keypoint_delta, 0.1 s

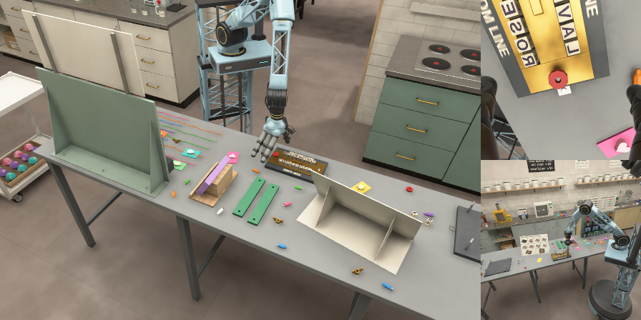R 162 1110 1335, 3 100 -3, -71 0 -70, 152, tips 0 -88 178, 30 124 157, 0 90 178, -30 124 157. Base. Camera 1192, -1 66 75, 100 1 0

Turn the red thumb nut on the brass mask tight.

R500500500499500501501500499t500497498i500499501m500499500r500499500 B500500500
